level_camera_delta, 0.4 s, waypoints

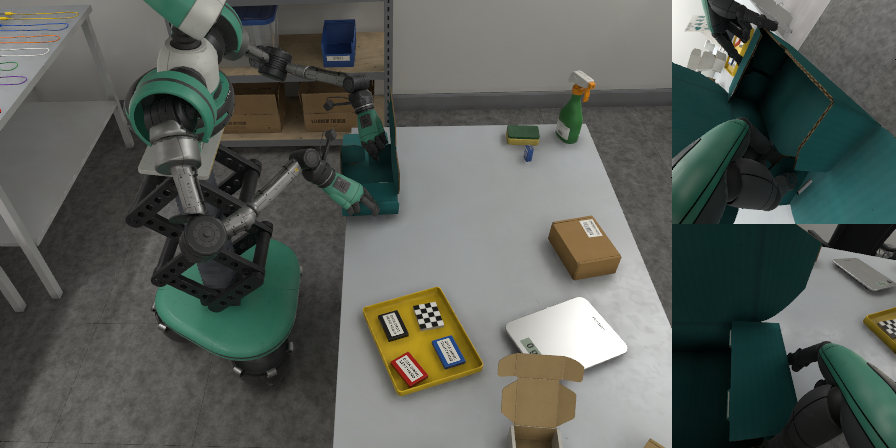R -10 1106 1220, 13 92 36, 87 6 -49, 96, tips 16 -12 123, 24 105 124, 6 106 126, -10 41 66, -21 39 59. L 57 1131 1457, 35 94 -1, 2 0 100, 0, tips 17 -44 123, 16 -55 126, 6 -45 62, -10 -43 56, -22 -42 51. Base. Camera 1917, -4 70 72, 100 6 0

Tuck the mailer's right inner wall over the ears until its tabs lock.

R507498511502480493500t501501500i501500500m500500500r501499499l501500500 L500511501501500502500t503467480i509539475m500500500r500501500l500500500 B500500500
